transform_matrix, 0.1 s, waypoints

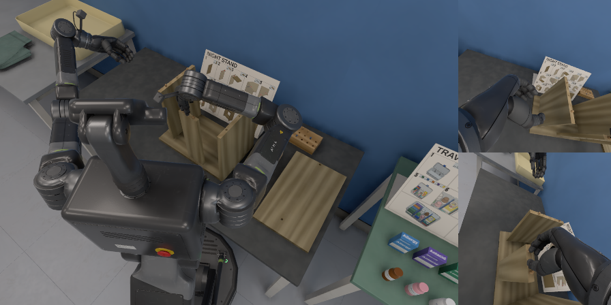R 413 -6 347, 1 0 -100, 87 50 1, 14, tips 15 32 124, 24 60 124, 6 62 125, -10 41 65, -21 39 59. L 618 269 397, -29 -76 -58, -95 17 25, 44, tips 15 -17 124, 21 -77 126, 4 -76 125, -13 -77 122, -28 -79 109. Base. Camera -238 -235 1050, 56 6 -83, 11 -99 0
right matrix: -0.498 0.867 0.006 0.413 0.867 0.498 0.005 -0.006 0.001 0.008 -1.000 0.347; gripper: 0.014; thumb: 0.015 0.032 0.124; index: 0.024 0.060 0.124; middle: 0.006 0.062 0.125; ring: -0.010 0.041 0.065; little: -0.021 0.039 0.059
left matrix: 0.092 -0.954 -0.287 0.618 -0.627 0.168 -0.761 0.269 0.774 0.250 -0.582 0.397; gripper: 0.044; thumb: 0.015 -0.017 0.124; index: 0.021 -0.077 0.126; middle: 0.004 -0.076 0.125; ring: -0.013 -0.077 0.122; little: -0.028 -0.079 0.109
base: 0.000 0.000 0.000

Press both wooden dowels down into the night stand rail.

right matrix: -0.498 0.867 -0.002 0.410 0.867 0.498 -0.006 -0.008 -0.004 -0.005 -1.000 0.326; index: 0.024 0.062 0.125; middle: 0.006 0.063 0.125; ring: -0.010 0.041 0.064
left matrix: 0.091 -0.951 -0.294 0.619 -0.634 0.173 -0.754 0.269 0.768 0.255 -0.587 0.396; index: 0.021 -0.076 0.125; middle: 0.004 -0.077 0.125; ring: -0.013 -0.079 0.122
